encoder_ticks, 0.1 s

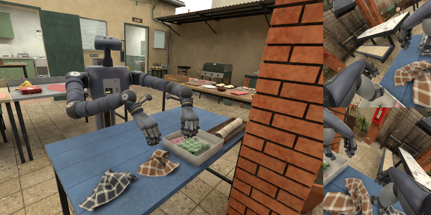R joints 71 12 -54 68 36 -69 39, 733 -25 155, 15 14 -98, 98 13 17, 38, tips 15 20 124, 21 73 125, 4 73 125, -13 74 121, -27 75 109. L joints 82 28 -72 59 77 -51 8, 758 142 153, 11 -18 -98, -91 38 -17, 38, tips 15 -21 124, 21 -73 126, 4 -73 125, -13 -74 122, -28 -75 110. Torso joints 623. Base. Camera 1278 -371 529, -77 55 -32, 56 82 4
2855,2180,1438,2821,2460,1266,2488,38,15,20,124,21,73,125,4,73,125,-13,74,121,-27,75,109,2977,2361,1230,2714,2928,1469,2136,38,15,-21,124,21,-73,126,4,-73,125,-13,-74,122,-28,-75,110,623,0,0,2048

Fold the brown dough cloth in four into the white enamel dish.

2853,2182,1437,2821,2460,1266,2487,40,15,20,125,21,74,125,4,74,125,-13,74,121,-27,77,109,2978,2356,1227,2711,2923,1468,2142,45,15,-17,124,21,-77,126,4,-77,125,-13,-78,122,-28,-80,110,623,0,0,2048
